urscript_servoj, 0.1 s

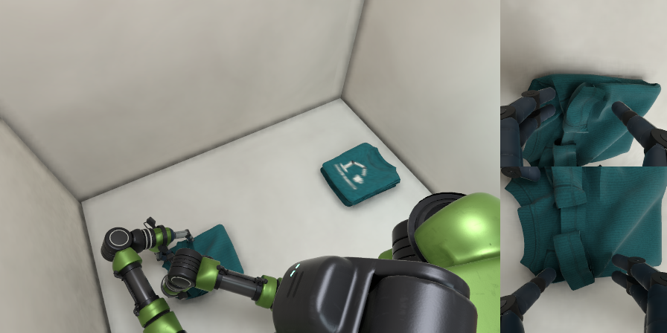R joints -52 14 92 9 -82 141, 406 157 53, 14 -26 -96, -4 -96 26, 70, tips 0 -44 145, 12 43 147, -12 43 146. L joints 10 13 87 61 -102 95, 541 156 53, 0 -35 -94, 3 -94 35, 71, tips 0 45 146, 12 -43 146, -12 -43 146. Torso joints 636. Base. Camera 41 99 1107, 53 -23 -82, -44 -90 -4
servoj([-0.9019, 0.2507, 1.6107, 0.1568, -1.4314, 2.4584]) # right
rq_move(114) # right
set_thumb([0.000, -0.044, 0.145]) # right
set_index([0.012, 0.043, 0.147]) # right
set_middle([-0.012, 0.043, 0.146]) # right
servoj([0.1682, 0.2237, 1.5110, 1.0706, -1.7787, 1.6545]) # left
rq_move(112) # left
set_thumb([0.000, 0.045, 0.146]) # left
set_index([0.012, -0.043, 0.146]) # left
set_middle([-0.012, -0.043, 0.146]) # left
set_torso([0.636])
set_base([0.000, 0.000, 0.0000])

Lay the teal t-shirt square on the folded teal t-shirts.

servoj([-0.8825, 0.2374, 1.6294, 0.1973, -1.4176, 2.4467]) # right
set_index([0.012, 0.044, 0.147]) # right
set_middle([-0.012, 0.043, 0.147]) # right
servoj([0.1550, 0.2210, 1.5302, 1.0417, -1.7784, 1.6703]) # left
rq_move(113) # left
set_index([0.012, -0.042, 0.146]) # left
set_middle([-0.012, -0.044, 0.146]) # left
set_base([0.000, 0.000, 0.0002])
